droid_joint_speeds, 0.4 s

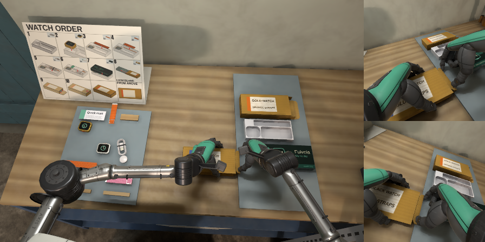R joints 80 86 -72 112 85 -55 42, 506 -324 34, -13 35 -93, 97 -13 -19, 34, tips 15 13 124, 15 80 125, 6 44 74, -10 40 66, -21 39 59. L joints 90 0 -89 87 39 -62 101, 506 -246 28, -3 -48 -88, -100 8 -1, 84, tips 15 7 124, 21 -93 126, 4 -92 126, -12 -91 122, -28 -98 106. Torso joints 172. Base. Camera 186 -154 907, 47 4 -88, 6 -100 -2

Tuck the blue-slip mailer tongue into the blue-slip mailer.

[-0.01, 0.00, 0.00, 0.05, -0.09, 0.01, 0.13, 0.63, 0.000, 0.000, 0.000, -0.003, 0.003, 0.000, 0.000, 0.000, 0.000, 0.000, 0.000, 0.000, 0.000, 0.000, 0.000, 0.00, 0.00, 0.00, 0.00, 0.00, 0.00, 0.00, 0.27, 0.000, 0.000, 0.000, 0.003, 0.003, 0.000, 0.000, 0.000, 0.000, 0.000, 0.000, 0.000, 0.000, 0.000, 0.000, 0.000, 0.000, 0.000, 0.000]
